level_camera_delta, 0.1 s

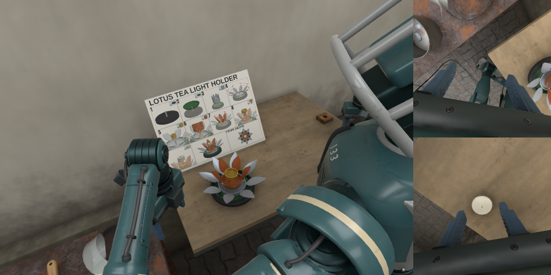R 502 666 759, 0 100 0, -98 0 20, 56. L -145 518 331, 0 100 -2, 44 2 90, 84. Base. Camera 1571, -7 64 76, 99 11 0

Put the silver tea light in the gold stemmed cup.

R500517499500500500500 L500500500 B500500500
